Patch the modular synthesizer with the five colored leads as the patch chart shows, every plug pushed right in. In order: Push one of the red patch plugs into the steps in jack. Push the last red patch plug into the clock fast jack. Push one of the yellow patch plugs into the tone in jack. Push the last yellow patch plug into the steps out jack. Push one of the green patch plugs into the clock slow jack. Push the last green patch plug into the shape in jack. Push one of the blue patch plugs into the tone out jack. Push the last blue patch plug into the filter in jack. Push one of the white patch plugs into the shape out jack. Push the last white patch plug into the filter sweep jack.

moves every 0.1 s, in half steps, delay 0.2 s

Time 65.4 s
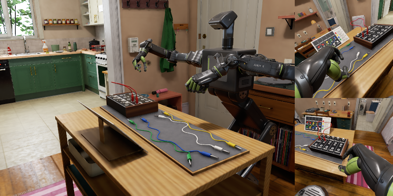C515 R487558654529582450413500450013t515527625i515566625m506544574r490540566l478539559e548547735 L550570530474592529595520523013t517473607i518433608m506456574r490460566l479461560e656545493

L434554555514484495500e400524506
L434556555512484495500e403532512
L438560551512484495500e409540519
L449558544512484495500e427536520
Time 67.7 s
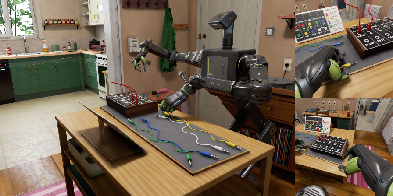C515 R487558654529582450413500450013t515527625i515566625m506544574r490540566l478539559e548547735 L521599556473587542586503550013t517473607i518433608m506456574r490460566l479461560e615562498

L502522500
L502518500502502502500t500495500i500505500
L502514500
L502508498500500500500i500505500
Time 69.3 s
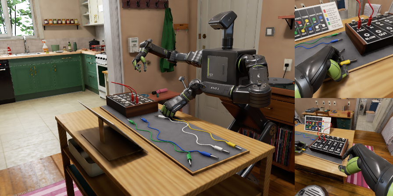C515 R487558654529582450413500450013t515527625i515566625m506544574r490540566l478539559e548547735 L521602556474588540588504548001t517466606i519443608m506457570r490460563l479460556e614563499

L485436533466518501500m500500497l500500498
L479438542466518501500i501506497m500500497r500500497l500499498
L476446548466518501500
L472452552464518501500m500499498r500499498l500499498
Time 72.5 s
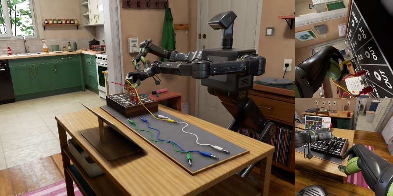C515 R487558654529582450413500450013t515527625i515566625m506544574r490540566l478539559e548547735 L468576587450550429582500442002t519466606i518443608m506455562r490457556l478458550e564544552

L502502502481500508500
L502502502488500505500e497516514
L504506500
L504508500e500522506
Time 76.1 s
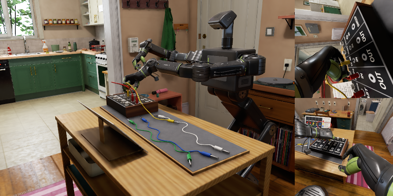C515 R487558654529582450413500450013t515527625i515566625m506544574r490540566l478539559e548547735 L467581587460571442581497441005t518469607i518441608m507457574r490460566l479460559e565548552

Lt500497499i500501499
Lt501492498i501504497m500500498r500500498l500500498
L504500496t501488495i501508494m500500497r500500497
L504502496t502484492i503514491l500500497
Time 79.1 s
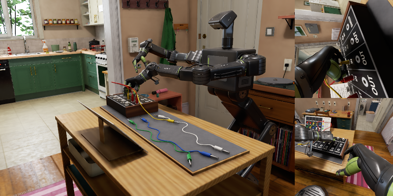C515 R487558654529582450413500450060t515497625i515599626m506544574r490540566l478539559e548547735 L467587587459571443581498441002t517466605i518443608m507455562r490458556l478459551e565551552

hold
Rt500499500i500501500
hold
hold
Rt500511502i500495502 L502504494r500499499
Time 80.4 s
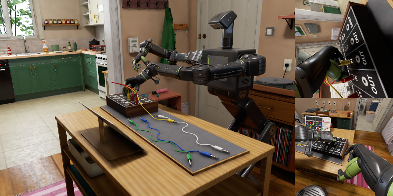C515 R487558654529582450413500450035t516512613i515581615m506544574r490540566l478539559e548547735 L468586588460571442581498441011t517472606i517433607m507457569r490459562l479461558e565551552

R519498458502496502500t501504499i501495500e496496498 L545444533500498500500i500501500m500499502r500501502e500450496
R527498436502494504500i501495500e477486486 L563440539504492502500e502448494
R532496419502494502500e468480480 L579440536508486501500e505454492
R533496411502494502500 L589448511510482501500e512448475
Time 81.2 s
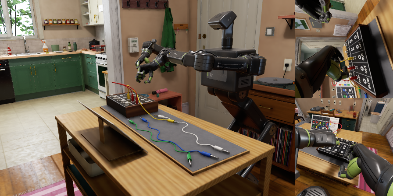C515 R495558632530583454417500445016t517524607i518567608m506544574r490540566l478539559e539540729 L491568595466574442588503452013t517473607i517433608m506456574r490460566l479461560e568534544

R531498413502494502500t500503499i500497499m500500499r500500499 L587482429514476501500
R533500413502494502500t500501500i500502500m500500501r500500501 L585484427512474501500e543498434
R533502413502494504500 L582486425512474503500e549498434
R531502413500492504500i500502501 L582486421512474503500e555502433
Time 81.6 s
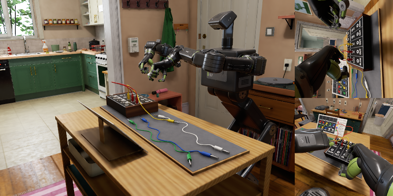C515 R501558613531585457420499440012t517527606i518565607m506544574r490540566l478539559e529532719 L510564580474579445595510469013t517473607i517433608m506456574r490460566l479461560e576533528

R531502413500492504500 L582488421514474501500e557506439
R529502413502494504500 L582488419514474501500e571492436
R529502413502494502500 L580490419512476503500e583480437
R531504413502494502500 L580488419512476503500e594476440
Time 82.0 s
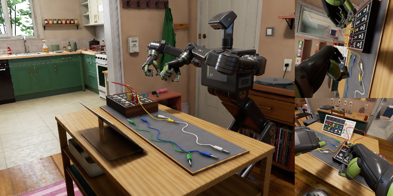C515 R507559594531586460424498435013t517528606i518567608m506544575r490540566l478539559e520524704 L528562564482584449598514488013t517473607i517433608m506456574r490460566l479461560e588533514

R529504413502494504500 L580488419514476503500e604480446
R529506413502494504500 L580490417514474503500e608494451
R529508413500494504500 L578490418514474503500
R527512414500492504500 L576490420514476503500
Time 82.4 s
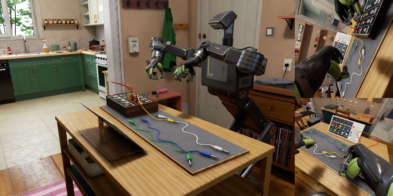C515 R513560575532588464427498432013t517528606i518567608m506544575r490540566l478539559e515518686 L545560547488588455598517507013t517473607i517433608m506456574r490460566l479461560e608529501

R525518416502492504500 L574490422512478503500
R518532424502494504500e499504414 L561492437510480501500
R513550435500494502500e500514424 L545494456508484501500
R508566447500494502500 L522496478
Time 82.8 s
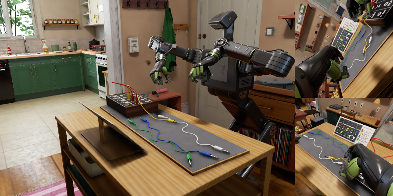C515 R519563555532589467431498428013t517528606i518567608m506544575r490540566l478539559e513516665 L561558529493592463595518526013t517473607i517433608m506456574r490460566l479461560e633533493

R505576457500494504500
R505580465500494504500
R506580469502492504500
R508570473502492502500e503538458 L500496504500498500500
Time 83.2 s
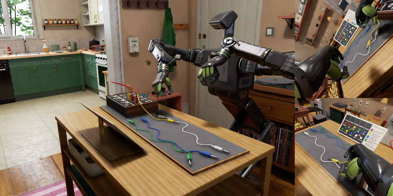C515 R521577543531590470435498424013t517528606i518567608m506544575r490540566l478539559e512522651 L567558523495594466592518534013t517473607i517433608m506456574r490460566l479461560e643534492

R508560479500494502500e503530468
R505546488500496502500
R503530492500498502500
R502516498
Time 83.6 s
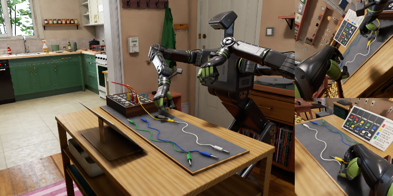C515 R522593536531591473439498421013t517528606i518567608m506544575r490540566l478539559e512530642 L567558523495594466592517535013t517473607i517433608m506456574r490460566l479461560e642534492

hold
hold
hold
hold
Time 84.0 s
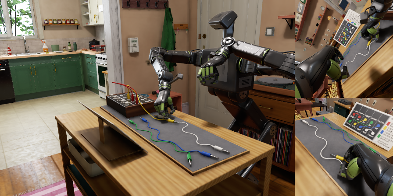C515 R523598535531591474440498420013t517528606i518567608m506544575r490540566l478539559e513533640 L567558523495594466592517535013t517473607i517433608m506456574r490460566l479461560e642534492

hold
hold
R498496504 L500498504
R498496506 L498498506
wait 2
L502498502
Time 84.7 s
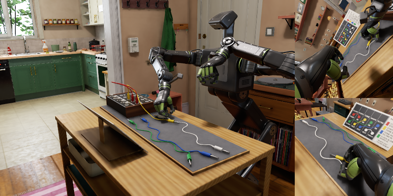C515 R522598535531591474440498420013t517528606i518567608m506544575r490540566l478539559e512533640 L567558523495594466592517534013t517473607i517433608m506456574r490460566l479461560e642534492

hold
R502502494
R501508484
R500514480
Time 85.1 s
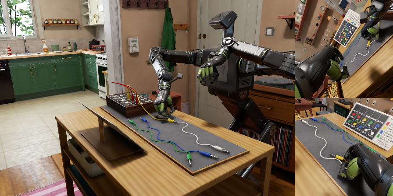C515 R522598535531591474440497420013t517528606i518567608m506544575r490540566l478539559e512533641 L567558523495594466592517535013t517473607i517433608m506456574r490460566l479461560e642534492

R500518480
R503520486498498500500
R501520492t500503500i500496500
R500516498t500505500i500495500
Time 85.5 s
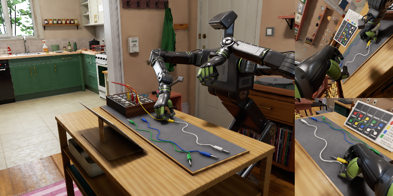C515 R522602530531591474440498420013t517528606i518567608m506544575r490540566l478539559e514536636 L567558523495594466592517535013t517473607i517433608m506456574r490460566l479461560e642534492

R500510500i500495500
R500504502i501495500
Rt500497501i501495500
Ri501495500
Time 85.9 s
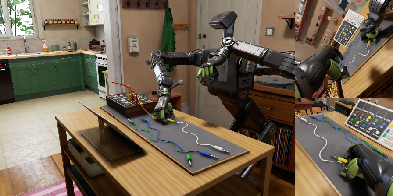C515 R522605530531591474440497420007t517531606i518562608m506544575r490540566l478539559e514538635 L567558523495594466592518534013t517473607i517433608m506456574r490460566l479461560e642534492

Ri500495500
R502502502t500502499i500498498m500500499r500500499
Rt501508498i501495497m500500497r500500497l501500498
Rt501512496i502492494
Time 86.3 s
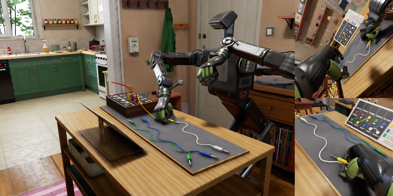C515 R522605529531591474440497420007t517528606i518557608m506544575r490540566l478539559e514539635 L567558523495594466592517535013t517473607i517433608m506456574r490460566l479461560e642534492

Rt501512496i502490495m500500497r500500497l501500497
Rt501511495m500500497r500500497
Rt501511495m500500497r500500497l501500498
Rt501511495i501489494m500500497r500500497l500500498
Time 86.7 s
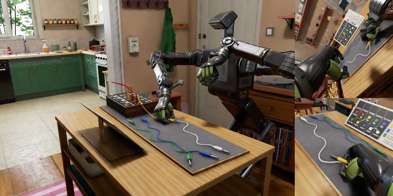C515 R522605530531591474440497420002t518533606i519556607m506544571r490540563l479539557e514539634 L567558523495594466592518534013t517473607i517433608m506456574r490460566l479461560e642534492

Rt501511495m500500497r500500497l500500498
Ri502488494m500500497l500500498
Rm500500497r500501497l500501498
hold
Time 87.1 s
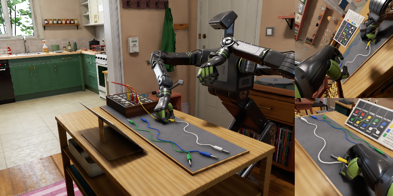C515 R522605529531591473440497420002t517534606i519557607m506544567r490540560l479539554e514539634 L567558523495594466592518534013t517473607i517433608m506456574r490460566l479461560e642534492

Rm500500497l500501498
hold
Rt502512494i500488493m500501498r499501499l500501499
R500496502500500502500
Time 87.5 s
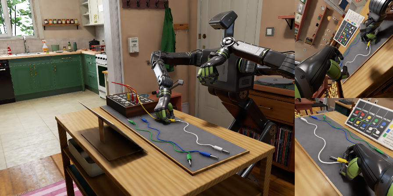C515 R522605529531591473440497420001t517534606i521556608m506544564r490541557l479541552e514539634 L567558523495594466592517535013t517473607i517433608m506456574r490460566l479461560e642534492

R500482502502498504500
R500464504503496510500r500502499e504468500
R501444508503492518500e506450502
R503432516504488526500e508440505
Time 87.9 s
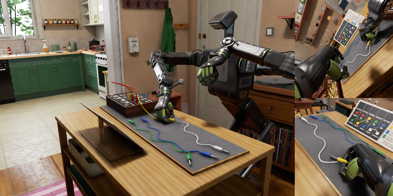C515 R522603529530592475441497419002t517534606i519556608m506545562r490542557l478541551e514538634 L567558523495594466592517535013t517473607i517433608m506456574r490460566l479461560e642534492

R504424522506486530500e511434511
R503424532507486532500e512432519
R501426540507486534500
R500434550507486534500
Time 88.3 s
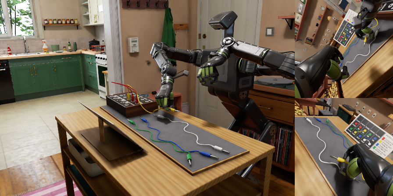C515 R522588533513597480450489414002t517534606i519556608m506545562r490543556l478541551e516525636 L567558523495594466592518534013t517473607i517433608m506456574r490460566l479461560e642534492

R501442558507486534500
R497450566507484532500
R494458571509484531500e510450555
R488464573509486533500
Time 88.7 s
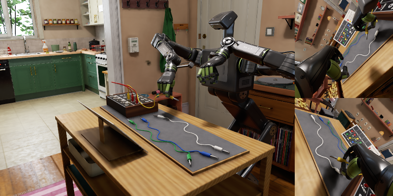C515 R521574546487598485465481408002t517534606i519556608m506545562r490543556l478541551e518510647 L567558523495594466592517534013t517473607i517433608m506456574r490460566l479461560e642534492

R484470574507486534500
R480478576507486532500
R474484576507486532500
R470490575509484533500e505488568
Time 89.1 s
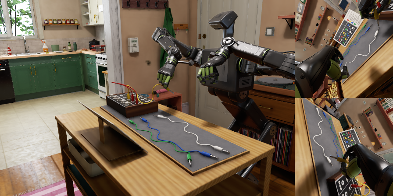C515 R518568559467594488478479405002t517534606i519556608m506545562r490543556l478541551e519503657 L567558523495594466592517535013t517473607i517433608m506456574r490460566l479461560e642534492

R468494573509484533500e507494568
R468498573507486532500e506504570
R465502571507486532500
R461504569507484534500
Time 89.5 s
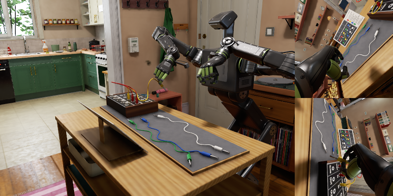C515 R510566575446583488494481402002t517534606i519556608m506545562r490543556l478541551e520501672 L567558523495594466592517534013t517473607i517433608m506456574r490460566l479461560e642534492

R459508567507484534500e495552583
R456514550507486532500e485570567
R449524514507486532500e478564526
R445530486507486534500e477544490
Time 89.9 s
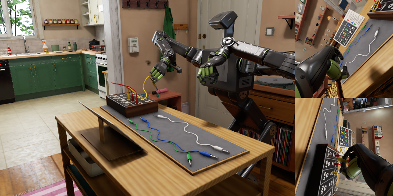C515 R499567590427566484510487401002t517534606i519556608m506545562r490543556l478541551e519512693 L567558523495594466592517534013t517473607i517433608m506456574r490460566l479461560e642534492

R450528474507486534500
R460522475507486532500
R473514482504488526500
R483508489503492518500
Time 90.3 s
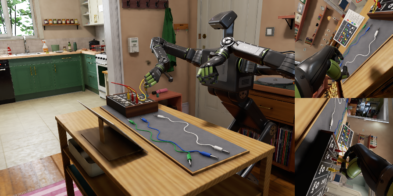C515 R489572587416550480521496402002t517534606i519556608m506545562r490543556l478541551e516519691 L567558523495594466592517535013t517473607i517433608m506456574r490460566l479461560e642534492

hold
R500498500500498502500
hold
hold
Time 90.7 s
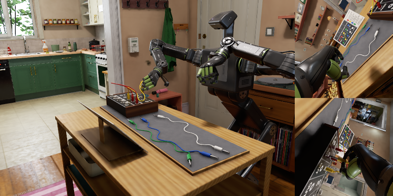C515 R485573584412541477526501403002t517534606i519556608m506545562r490543556l478541551e514522688 L567558523495594466592517534013t517473607i517433608m506456574r490460566l479461560e642534492

hold
R502502498491500509500
R504504494483500517500
R504506496487500513500
R502506498
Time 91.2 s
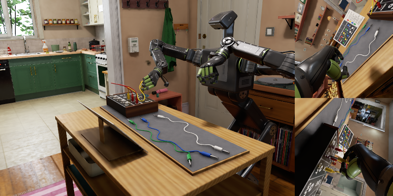C515 R485573584411538475526499404002t517534606i519556608m506545562r490543556l478541551e513524689 L567558523495594466592517535013t517473607i517433608m506456574r490460566l479461560e642534492

R502508500
R502510502
R502510502
R500510502
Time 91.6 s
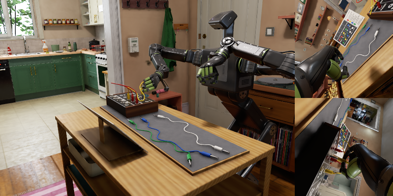C515 R485576583409531473526495404002t517534606i519556608m506545562r490543556l478541551e512531688 L567558523495594466592517535013t517473607i517433608m506456574r490460566l479461560e642534492

R500506500
R502502500
hold
R502498502
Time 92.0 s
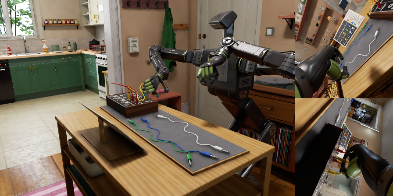C515 R485578583409531474526495404002t517534606i519556608m506545562r490543556l478541551e511532688 L567558523495594466592517534013t517473607i517433608m506456574r490460566l479461560e642534492

R502498502500500498500t502514493i502486492e502490494
R500502502505500486500t503517490i503482489e504476496
R500508502510500471500t503518490i503482488
R498510502511500463500t503518489
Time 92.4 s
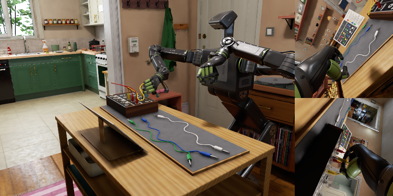C515 R485578583409532474526495404002t517534606i519556608m506545562r490543556l478541551e511531688 L567558523495594466592517535013t517473607i517433608m506456574r490460566l479461560e642534492

R498514502511502461500t503519489i504481487
R498514502511502461500e507464487
R500518502511500465500e505474488
R500524502506500477500e499498492
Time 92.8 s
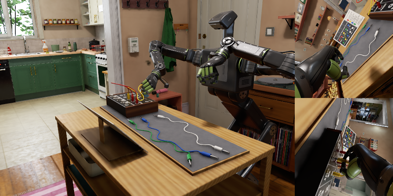C515 R485581583420555477525495403001t516534606i519556609m506545562r490543556l478541551e513523687 L567558523495594466592517535013t517473607i517433608m506456574r490460566l479461560e642534492

R498530502503500490500e494520496
R494534502e490532501
R494534502e492526497
R494530500
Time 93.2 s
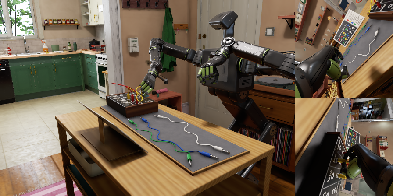C515 R485583583430568479525495403001t515534606i518557609m506545562r490543556l478541551e513521685 L567558523495594466592518534013t517473607i517433608m506456574r490460566l479461560e642534492

hold
R492530501
R494528500
R496516502
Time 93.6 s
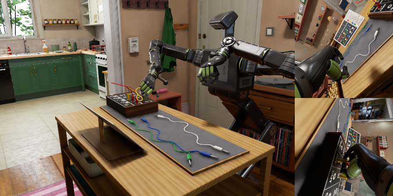C515 R485585583430568478525495403002t515534605i518557608m506545562r490543556l478541551e513523686 L568558524495594466592518534013t517473607i517433608m506456574r490460566l479461560e642534492

R498504502
R498502502
hold
hold
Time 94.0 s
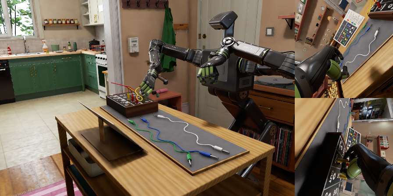C515 R485584583430569479525496403002t515534606i518557609m506545562r490543556l478541551e513522686 L567558523495594466592517535013t517473607i517433608m506456574r490460566l479461560e642534492

R500502502i504481487 L476504500506500502500
Rt504513493i503487491m500500503r500499502l500500501 L450512500512500503500
R500502500t502503498i500500496m500499506r500499504l501498503 L424522500516498505500
Rt502494500i499509499m500499510r500497507l501498507 L406528501521498506500e448510502
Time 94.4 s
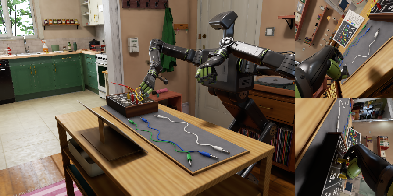C515 R485584583430568479525496403002t516534606i518557609m506545563r490543556l478541551e513522686 L563559523494595469592517535013t517473607i517433608m506456574r490460566l479461560e641535492

Rt502493501i499510500m500499508r500498508 L398530500523498508500e446512504
R502498502t502492502i499509501m500500506r500499507 L398530498525498508500e444522506
R504488504t500496500i499504500m499501506r500500505l500500502 L400532500525498508500
R513476507t500499500i500501500m499501504r500500504 L400532500523498510500
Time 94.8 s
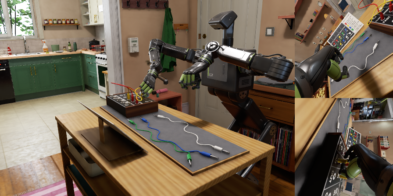C515 R486584583431569479525496403010t517529606i518565608m507543570r490540564l479539558e513522686 L543565524491598484591514539013t517473607i517433608m506456574r490460566l479461560e630537493

R525460510500508502500i500499500m500500503 L400532500523498510500
R535448515500516502500t500501500m501500500 L402534500523496508500
R544436523502524500500m500500499r500500499 L404536500523496508500
R545430533502528500500 L404538500523498510500e446530524
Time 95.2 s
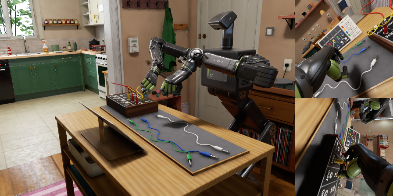C515 R489579584429568482521496402014t518527607i517568608m506543575r490540568l479539559e515519687 L521573525487599502590511543013t517473607i517433608m506456574r490460566l479461560e617543496

R534436551500530500500r500500498 L404542500523498510500e446530528
R517450569500532500500 L404546500523498510500e441532535
R502462582502532500500e530482548 L406552501525498510500e441536541
R491470585502532502500e528492554 L412552501523496510500
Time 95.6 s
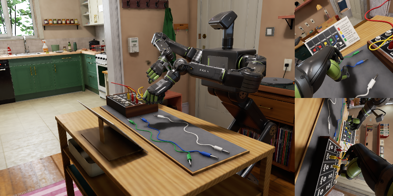C515 R497565594427569497500496400013t518527606i517567608m506544574r490540567l479539559e519511691 L500582525481596519588508546013t517473607i517433608m506456574r490460566l479461560e604549501

R487476585500532502500e521518559 L428554498523496508500
R485482583500530500500e515534557 L444552498523496508500
R485486569502526500500 L462542497519498509500
R490490549502520500500 L478532498513498507500
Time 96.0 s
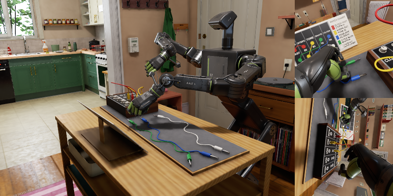C515 R495560613429569514477495403013t518527606i517567608m506544574r490540567l479539559e525511702 L482594526477591535587504549013t517473607i517433608m506456574r490460566l479461560e592557510

R496494524502512500500 L492518497
hold
hold
hold
